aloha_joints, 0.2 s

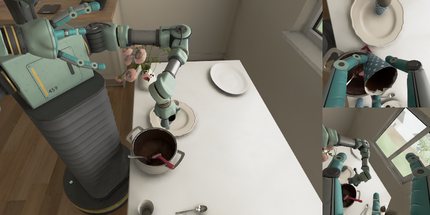R joints 93 24 -34 133 -118 79 -83, 327 57 672, 22 95 -22, 96 -18 21, 142, tips 0 -82 147, 71 41 147, -71 41 147. L joints 92 46 -106 118 -133 110 109, 421 271 209, -4 24 -97, 31 93 21, 50, tips 0 33 146, 29 -15 146, -29 -16 146. Torso joints 429. Camera 784 -181 919, -45 51 -73, 75 67 0
[1.614, 0.809, -1.851, 2.055, -2.322, 1.920, 1.902, 0.35, 0.000, 0.033, 0.146, 0.029, -0.015, 0.146, -0.029, -0.016, 0.146, 1.623, 0.426, -0.597, 2.321, -2.060, 1.386, -1.452, 1.00, 0.000, -0.082, 0.147, 0.071, 0.041, 0.147, -0.071, 0.041, 0.147, 0.429]

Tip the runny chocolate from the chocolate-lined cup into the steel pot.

[1.574, 0.675, -1.797, 1.998, -2.179, 1.950, 2.015, 0.25, 0.000, 0.032, 0.146, 0.025, -0.014, 0.145, -0.025, -0.015, 0.145, 1.623, 0.426, -0.597, 2.322, -2.060, 1.386, -1.451, 1.00, 0.000, -0.082, 0.147, 0.071, 0.041, 0.147, -0.071, 0.041, 0.147, 0.429]
